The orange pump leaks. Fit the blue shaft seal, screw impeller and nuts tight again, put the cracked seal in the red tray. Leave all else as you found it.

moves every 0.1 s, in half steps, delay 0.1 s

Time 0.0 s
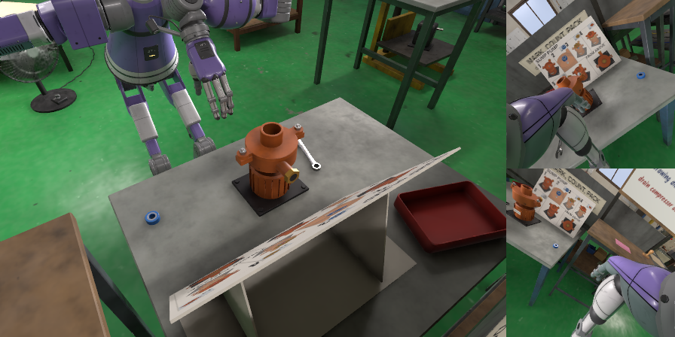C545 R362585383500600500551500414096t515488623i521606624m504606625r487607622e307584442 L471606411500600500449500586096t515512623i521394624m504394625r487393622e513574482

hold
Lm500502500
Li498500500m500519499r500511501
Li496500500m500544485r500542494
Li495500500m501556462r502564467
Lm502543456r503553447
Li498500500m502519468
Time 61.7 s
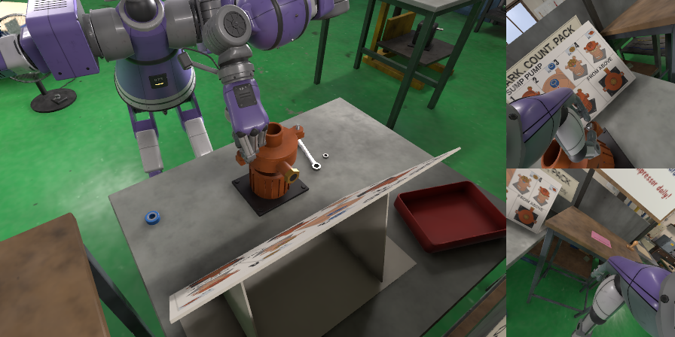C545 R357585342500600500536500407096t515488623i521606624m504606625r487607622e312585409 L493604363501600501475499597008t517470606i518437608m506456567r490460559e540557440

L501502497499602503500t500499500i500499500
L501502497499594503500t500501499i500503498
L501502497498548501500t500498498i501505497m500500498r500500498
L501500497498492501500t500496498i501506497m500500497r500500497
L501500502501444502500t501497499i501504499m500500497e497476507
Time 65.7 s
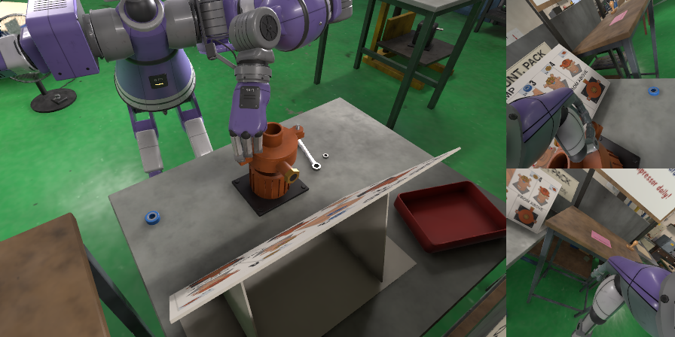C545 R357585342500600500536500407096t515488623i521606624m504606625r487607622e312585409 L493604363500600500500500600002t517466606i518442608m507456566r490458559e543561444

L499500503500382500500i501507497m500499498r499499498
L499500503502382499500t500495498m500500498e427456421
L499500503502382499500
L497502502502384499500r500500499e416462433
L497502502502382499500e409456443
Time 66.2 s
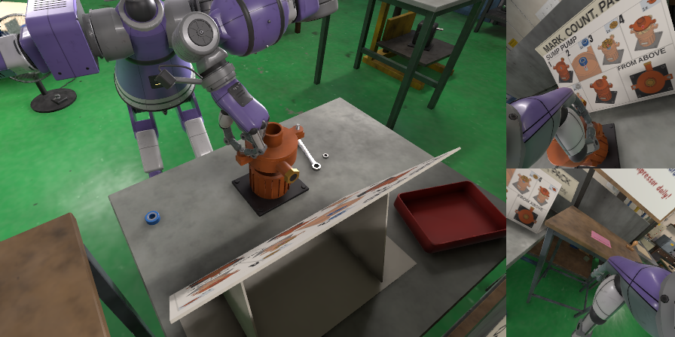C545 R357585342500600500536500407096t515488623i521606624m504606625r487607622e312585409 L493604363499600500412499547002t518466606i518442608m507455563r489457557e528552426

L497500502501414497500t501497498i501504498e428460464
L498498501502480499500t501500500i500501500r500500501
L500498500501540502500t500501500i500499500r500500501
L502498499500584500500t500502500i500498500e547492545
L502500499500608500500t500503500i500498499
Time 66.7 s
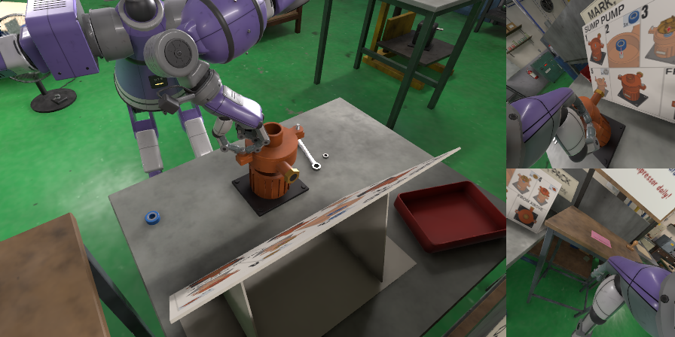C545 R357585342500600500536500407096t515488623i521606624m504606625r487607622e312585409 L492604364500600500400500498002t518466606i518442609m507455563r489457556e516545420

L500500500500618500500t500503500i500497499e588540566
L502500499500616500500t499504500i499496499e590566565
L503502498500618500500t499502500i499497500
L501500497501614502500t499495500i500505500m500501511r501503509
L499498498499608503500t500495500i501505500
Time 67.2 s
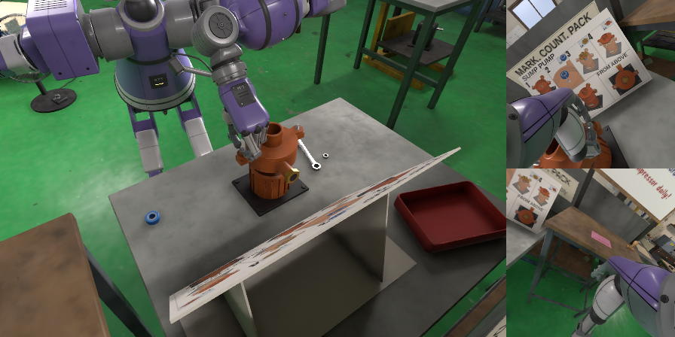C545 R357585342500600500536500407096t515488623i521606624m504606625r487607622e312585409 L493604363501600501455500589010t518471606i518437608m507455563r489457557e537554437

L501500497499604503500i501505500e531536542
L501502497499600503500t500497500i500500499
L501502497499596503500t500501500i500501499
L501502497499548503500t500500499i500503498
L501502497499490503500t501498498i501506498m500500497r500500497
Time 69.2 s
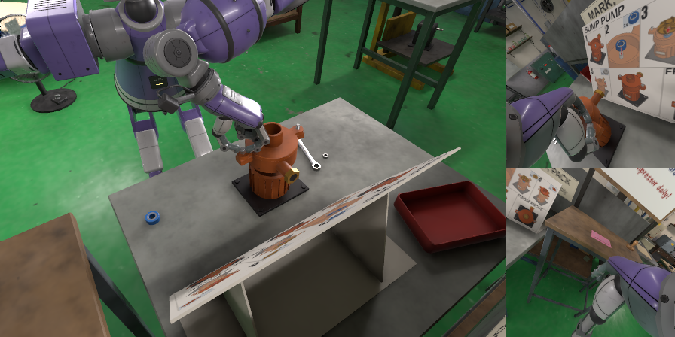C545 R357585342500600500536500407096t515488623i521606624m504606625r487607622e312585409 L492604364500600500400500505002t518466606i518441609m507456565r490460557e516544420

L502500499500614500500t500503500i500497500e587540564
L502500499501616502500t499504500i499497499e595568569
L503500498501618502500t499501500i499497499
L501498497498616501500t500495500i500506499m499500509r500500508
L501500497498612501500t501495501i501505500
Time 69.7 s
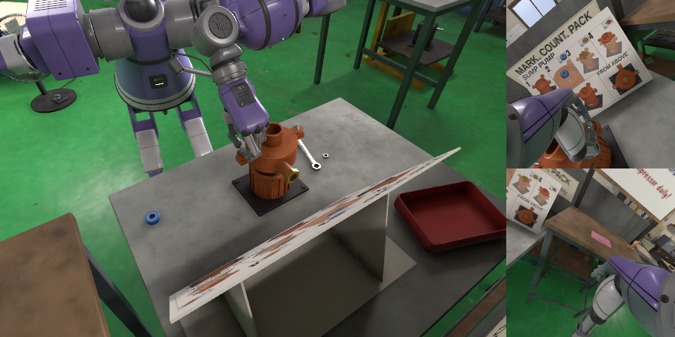C545 R357585342500600500536500407096t515488623i521606624m504606625r487607622e312585409 L493604363500600501454499589009t517471606i518437608m507456565r490460558e537554437

L501500497498606501500i501505500e533538545
L501502497499600503500i500499499
L501502497499594503500t500500499i500503499
L501502497499546503500t500498497i501505497m500500498r500499498
L501500497499488503500t500496497i501507497m500500497r500500497
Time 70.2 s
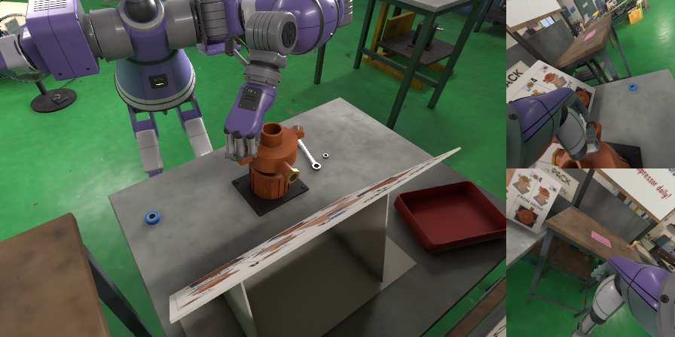C545 R357585342500600500536500407096t515488623i521606624m504606625r487607622e312585409 L493604363501600500549499587003t518466607i518440608m506456574r490460566e544565445

L501500502500444500500t500496498i501504498
L499500503500418500500i500504499m501500497r500500497
L501500502500404500500i501505498m501500497r500500497
L501500502500392500500t501495498i501506497m500500497
L499500503500384500500i501507497m500500497r500500497
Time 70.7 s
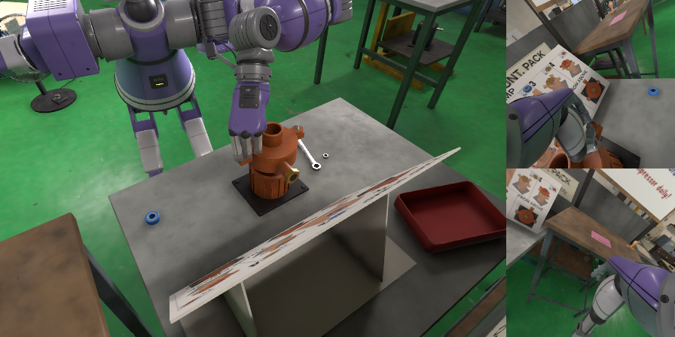C545 R357585342500600500536500407096t515488623i521606624m504606625r487607622e312585409 L493604363500600500501500600002t517466606i518442608m507456569r490459561e543561444

L499500503500384500500m500500497
L499500503500382500500m500500497r500499497e431462423
L499502503502382499500m500500497
L498502504502382499500e414464430
L497502502502384499500m500499498r499499499e408456442
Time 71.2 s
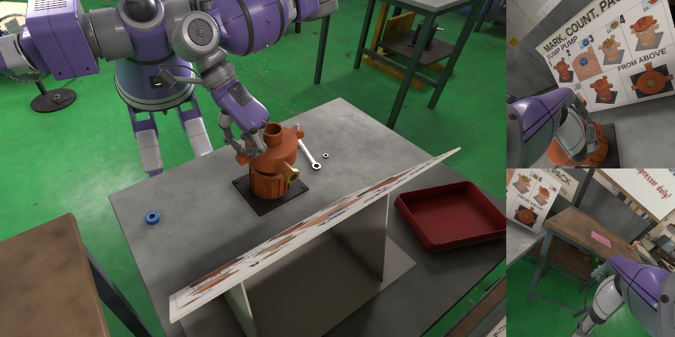C545 R357585342500600500536500407096t515488623i521606624m504606625r487607622e312585409 L493604363499600500412499547002t518466606i518442608m506456565r490459557e527552426

L497500502501406497500e425464461
L498500501501452497500
hold
Lt500496499i501506497r500499499
Lt500498500i501504498
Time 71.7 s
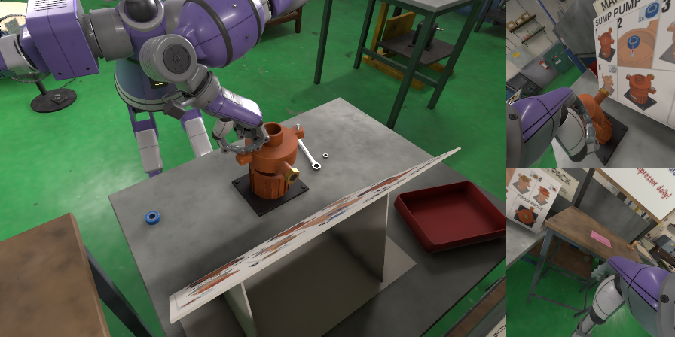C545 R357585342500600500536500407096t515488623i521606624m504606625r487607622e312585409 L492604364500600500401500483002t518466606i518442608m506455563r489458556e513545417

L498500501500508500500t500499500i501502499r500499500
L500498500500526500500t500500499i500501500r500501501e513490515
L500498500501554502500t500501500i500499500
L502500499500588500500t500502500i499498500
L502500499500608500500t500503500i500498499e569502562
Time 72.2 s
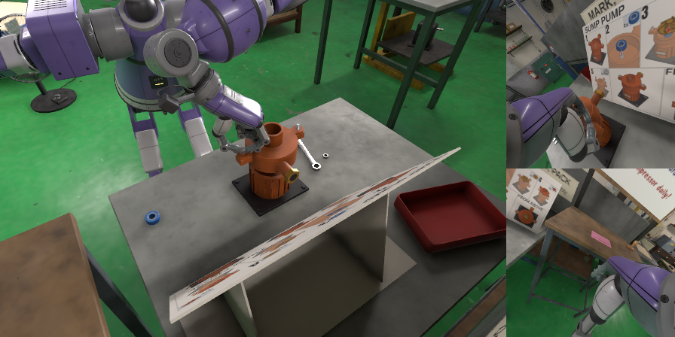C545 R357585342500600500536500407096t515488623i521606624m504606625r487607622e312585409 L492604364500600500400500505003t518467606i518441609m506455563r490458556e516544420

L502500499500614500500t500503500i500498500e583534565
L501498497500616500500t500504500i500497500e591564567
L503500498499614503500t500501500
L503500498499612503500t499495500i500506499m500501511r501502510
L501500497498612501500t499495500i500506499
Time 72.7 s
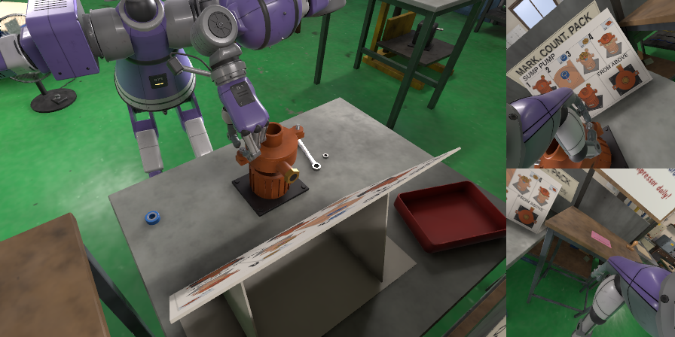C545 R357585342500600500536500407096t515488623i521606624m504606625r487607622e312585409 L493604363500600501454499589010t518471606i518437608m506455563r490458557e537554437

L501500497498606501500r500501508e531538542
L501502497501602502500t500497500i500499499
L499502498499594503500t500500499i500503498
L501502497499550503500t501498499i501505498m500500498r500500498
L502502499499490503500t500497497i501507497m500500497r500500497
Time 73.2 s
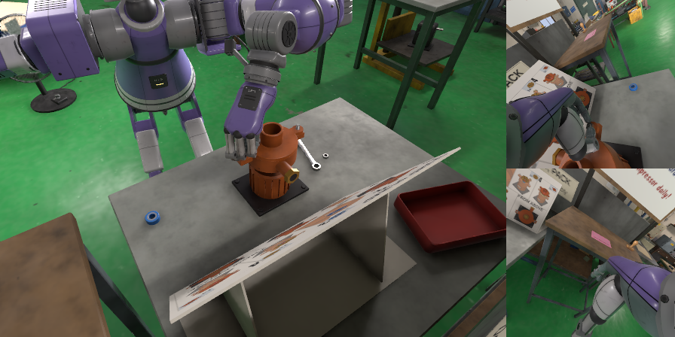C545 R357585342500600500536500407096t515488623i521606624m504606625r487607622e312585409 L492604363501600500548500588002t517466606i518441608m507456574r490460566e544565445

L501502502501444502500m500500497
L499502503501418502500t500495498i501506498m500500497r500500497
L499502503500402500500m500500497r500500497
L499502503500390500500m500500497
L499502503500384500500i501507497m500500497r500500497
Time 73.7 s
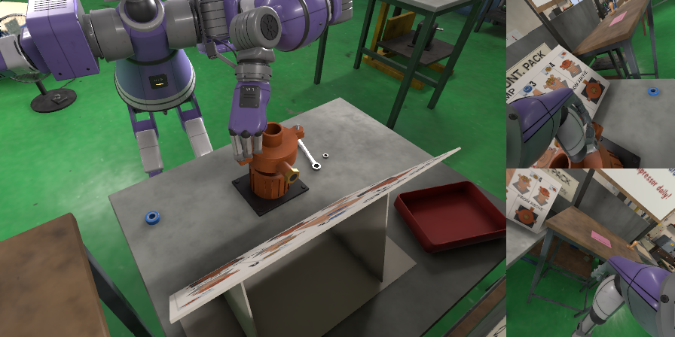C545 R357585342500600500536500407096t515488623i521606624m504606625r487607622e312585409 L493604363500600500501500600002t517466606i518442608m507456569r490460562e543561444

L499502503500382500500m500500497
L499502503502382499500m500500497r500499497e429462420
L499502503502382499500
L498502504502382499500m500500497r500499498e415464432
L497502502502382499500e411458444
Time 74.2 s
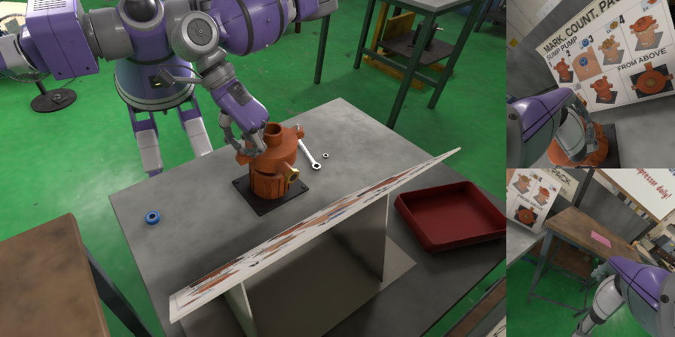C545 R357585342500600500536500407096t515488623i521606624m504606625r487607622e312585409 L493604363499600500412499547002t517466606i518442608m507456565r490459558e527552425

L497500502501412497500t501497499i501504499m500500499e426458466
L498498501501478497500t500499500i500501500m500500502r500500501
L500498500500542500500t500501500i500499500m500500502
L502500499500586500500t500502500i500498500e549494544
L502500499500608500500t500503500i500498499
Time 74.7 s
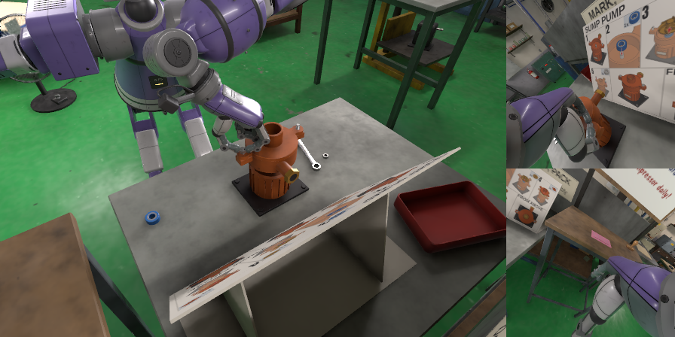C545 R357585342500600500536500407096t515488623i521606624m504606625r487607622e312585409 L492604364500600500400500504002t518466606i518441609m507456565r490459558e516544420

L502500499500614500500t500504501i500497499e587540564
L502500499500618500500t499504500i499497499e594568567
L503500498500616500500t499501500i499497500
L502500496498612501500t500495500i500505500m499500509r500501508
L501500497499610503500t501495500i501505500
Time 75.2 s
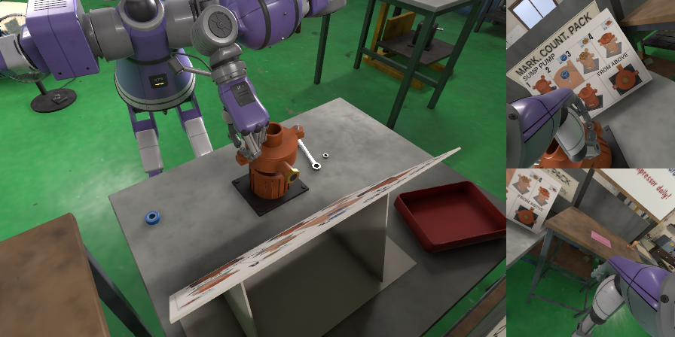C545 R357585342500600500536500407096t515488623i521606624m504606625r487607622e312585409 L493604363501600501454500589009t517471606i518437608m507456565r490459558e537554437

L501500497499606503500t501495500i501505500e532538544
L501500497499602503500i500500499m500500503
L501502497499594503500t500501499i500502499
L501502497499548503500t500499498i501504498m500500498r500500498
L501502497499490503500t500497497i501507497m500500497r500500497
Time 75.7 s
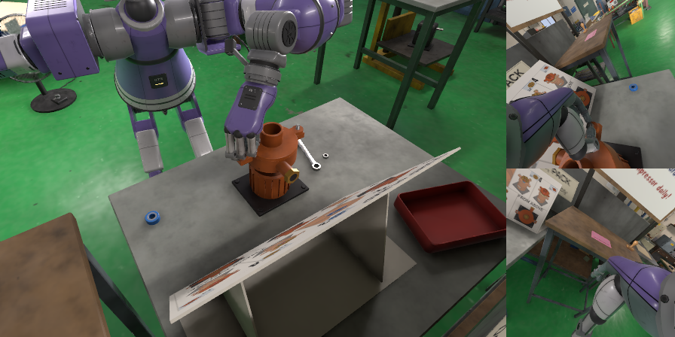C545 R357585342500600500536500407096t515488623i521606624m504606625r487607622e312585409 L493604363501600500548500588002t518466606i518440608m506457574r490460566e544565445

L501500502500444500500t500497498i501505498m500500497
L499500503502416499500t500496499m500500497r500500497
L499500503500402500500i501505498m500500497r500500497
L499502503500392500500t501496498i501506497m500500497
L499502503500384500500i501507497m500500497r500499497
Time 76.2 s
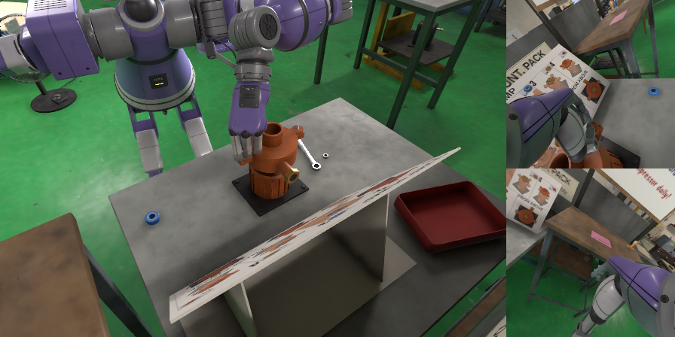C545 R357585342500600500536500407096t515488623i521606624m504606625r487607622e312585409 L493604363500600500500500600001t517466606i519442608m506456569r490460562e543561444

L499502503500382500500t501496498m500500497
L499502503500380500500m500500497r500499497e427460421
L499502503501382497500m500500497r500499497
L497502502501382497500e414464430
L497502502502382499500e410460442
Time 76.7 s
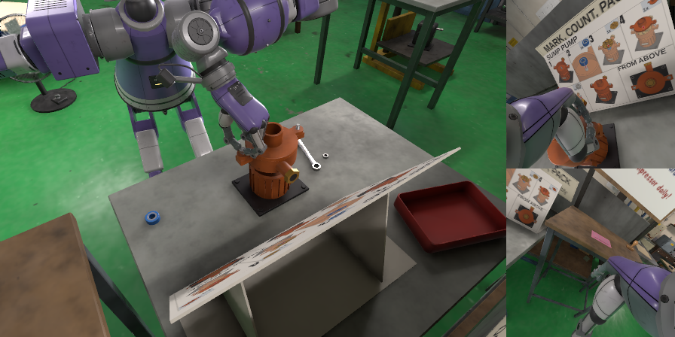C545 R357585342500600500536500407096t515488623i521606624m504606625r487607622e312585409 L493604363499600500412499547001t518466606i519442608m506456565r490458557e527552426

L497500502502410499500t500498499i500504498e427462463
L498498501502478499500t500499500i500501500m500500501r500500501
L500498500500540500500t500501500i500499500e517486522
L503498501500584500500t500502500i500498500
L502500499500608500500t500503500i500498500
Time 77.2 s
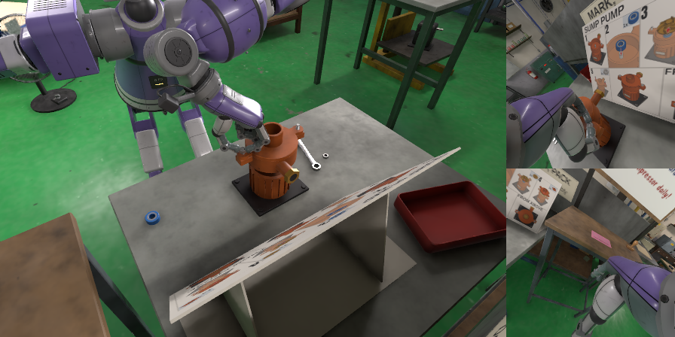C545 R357585342500600500536500407096t515488623i521606624m504606625r487607622e312585409 L492604364500600500400500505002t518466606i518441609m506456565r490458557e516544420

L501500497500616500500t500503500i500497499e583538562
L501500497500618500500t500503500i500497499e591564567
L503500498498616501500t500501500i500496500m500500501r500501501
L503500498498614501500t499496501i500505500m500500509r500502509
L501500497500610500500i500505500m500500509
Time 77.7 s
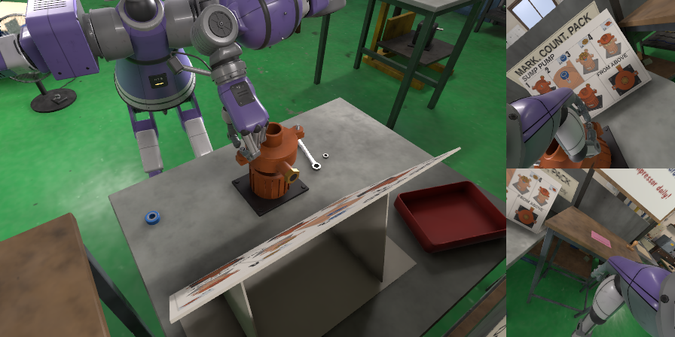C545 R357585342500600500536500407096t515488623i521606624m504606625r487607622e312585409 L493604363500600501455499589008t518470606i518437608m506456565r490458557e537554437

L501500497501604502500e530536540
L501502497499598503500i500500499
L501502497499594503500t500500499i500502499
L501502497499564503500t501498498i501505498m500500498r500500497
L499502498499524503500t501496497i501507497m500500497
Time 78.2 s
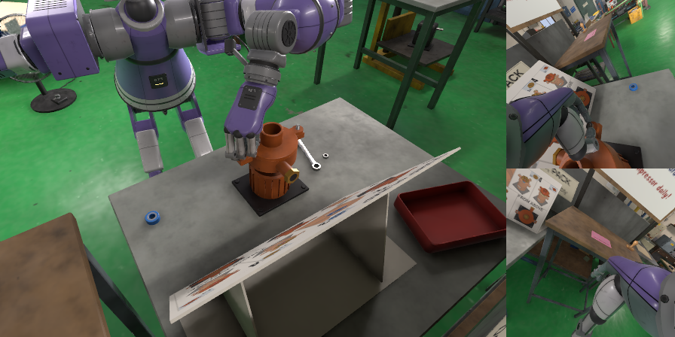C545 R357585342500600500536500407096t515488623i521606624m504606625r487607622e312585409 L493604363501600500549499587003t517466607i518440608m506457574r490460566e544565445

Lt501497498i501504498m500500497
L500500500t500497499i500503499m500500497r500500497
Li500502500m500500497
L500500500500484500500t500498499m500500497r500500497
L500500500500464500500m500500497r500499498e501480512
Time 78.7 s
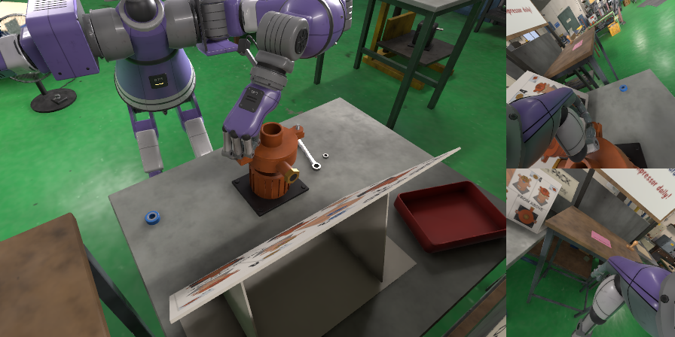C545 R357585342500600500536500407096t515488623i521606624m504606625r487607622e312585409 L493604362500600500558500582002t518466606i518442608m506456569r490460561e544566445

L501500502500440500500i500503499
L501502502500418500500
L499502503500402500500t500498499i501504498e486484476
L499500503500392500500t500497499m500499499r500499499
L499500503500384500500i501505497m500499498r500499498
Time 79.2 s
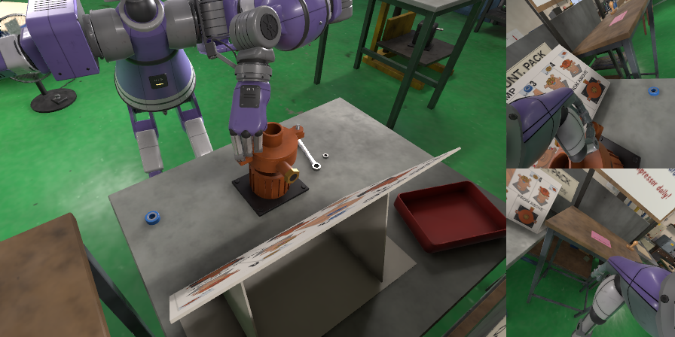C545 R357585342500600500536500407096t515488623i521606624m504606625r487607622e312585409 L493604363500600500510500600002t517466606i518442608m506456566r490459559e543561444

L499500503500384500500t501496499i501506497e440462425
L498500501502384499500t501496498m500499498r500499498e431456426
L497500502502384499500t501495498i501506497r500499498e424464426
L497500502501382497500e415462432
L497500502502384499500m500500499e409460441
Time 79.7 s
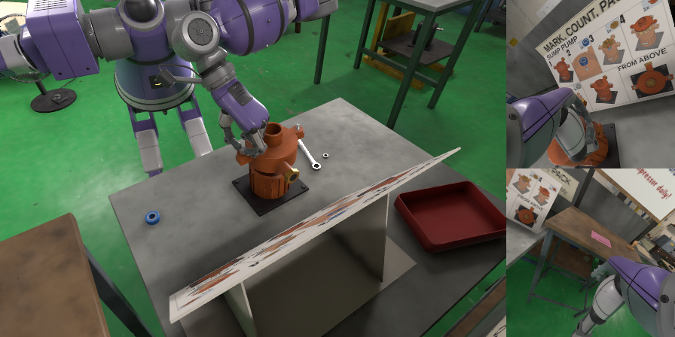C545 R357585342500600500536500407096t515488623i521606624m504606625r487607622e312585409 L493604363499600500412499547002t517466606i518442608m506455564r490457557e527552426

L497500502502414499500t501497499i501504498e430464465
L498498501502480499500t500499500i500501500m500500501r500500501
L500498500502540499500t500501500i500499500m500500501e515484522
L502498499500586500500t500502500i500498500
L502500499500608500500t500503500i500498500
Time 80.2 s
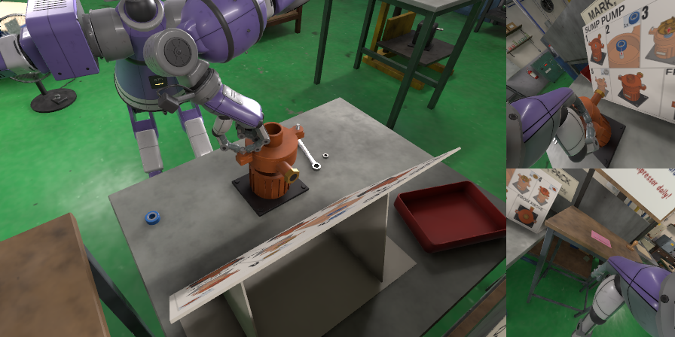C545 R357585342500600500536500407096t515488623i521606624m504606625r487607622e312585409 L492604364500600500400500504003t517466606i518441609m506455564r490457557e516544420

L502500499501616502500t500503500i500497499e587540564
L501500497501616502500t500504500i500497499e590566565
L502500496500614500500t500501500i500496500m500500501r500501501
L502500499498612501500t500495500i500505500m500502510r500503509
L500500500498608501500t500495500i500505500
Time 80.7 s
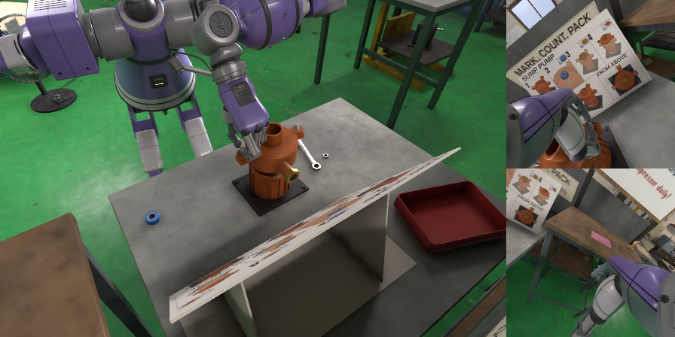C545 R357585342500600500536500407096t515488623i521606624m504606625r487607622e312585409 L493603363500600501455499589010t518471606i518437608m506455564r490457557e537554437

L501500497499606503500m500501508e533538545
L501502497501602502500t500498500i500500499
L501502497499596503500t500501500i500502499
L501502497499550503500t500498499i501504498m500500498r500500498
L501502497499492503500t500496498i501507497m500500497r500500497
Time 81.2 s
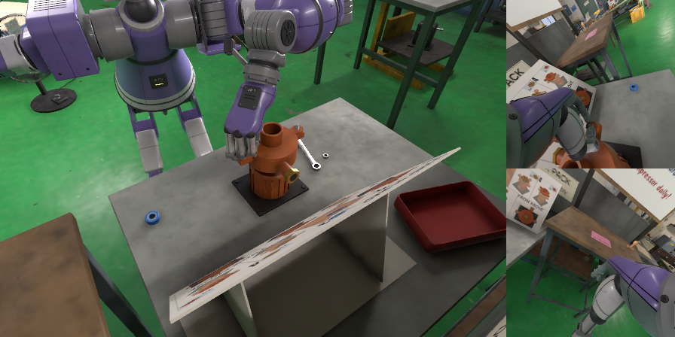C545 R357585342500600500536500407096t515488623i521606624m504606625r487607622e312585409 L493604363501600500547499588002t518466606i518440608m506457574r490460566e544565445

L500500500500444500500t500497498i501505498m500500497
L501500502500418500500t501496499m500500497r500500497e493468500
L499502503500404500500t501496498i501505498m500500497r500500497e483472478
L499502503500392500500t501495498i501506498m500500497
L499500503500386500500m500500497r500499497
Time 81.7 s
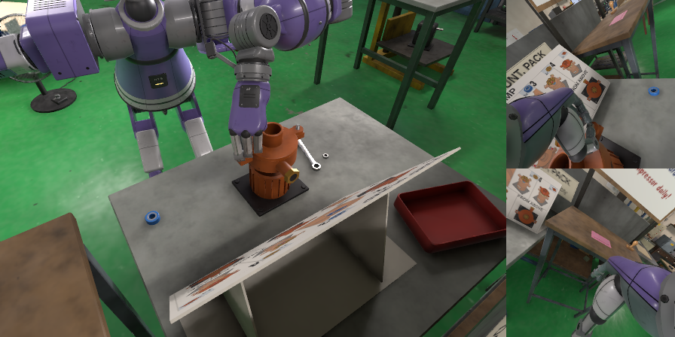C545 R357585342500600500536500407096t515488623i521606624m504606625r487607622e312585409 L493604363500600500500500600001t518466606i519442608m506457569r490460561e543560444

L499500503500382500500i501506497m500500497r500499497
L499500503500382500500m500500497e428460423
L499500503502382499500m500500497r500499498
L497502502502382499500e415464432
L497502502502384499500e411456444
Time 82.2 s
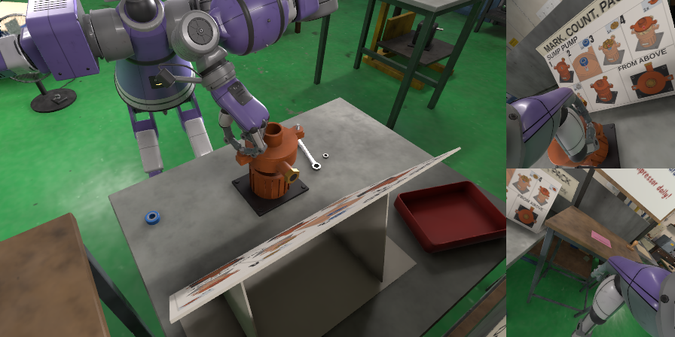C545 R357585342500600500536500407096t515488623i521606624m504606625r487607622e312585409 L493604363499600500412499547001t518466606i519442608m506457565r490459558e527552426

L497502502501414497500t500497499i500503499m500499500e429460466
L498502501501478497500t500499500i500501500m500500501
L500504500502540499500t500501500i500499500r500501501
L502504499501584502500t500502500i500498500e549494544
L502502499501606502500t500503500i500498500
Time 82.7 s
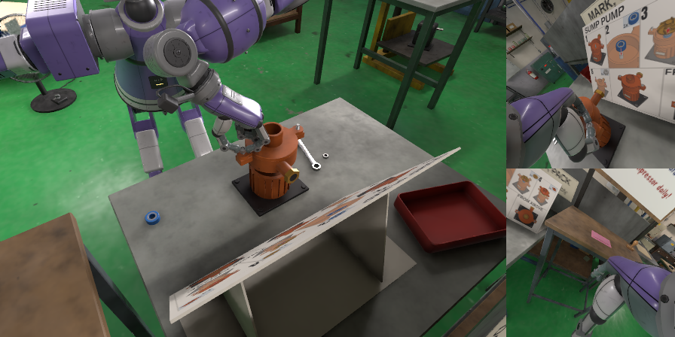C545 R357585342500600500536500407096t515488623i521606624m504606625r487607622e312585409 L492604363500600500400500505002t518466606i518441608m506456565r490458557e516545420

L502500499500614500500t500503500i500498500e588538566
L502500499500616500500t500504500i500497500e594568567
L503500498500616500500t500501500i500497499m500500501
L501500497498614501500t499495501i500505500m500500510r500501508
L499500498498612501500t499495500i500505500
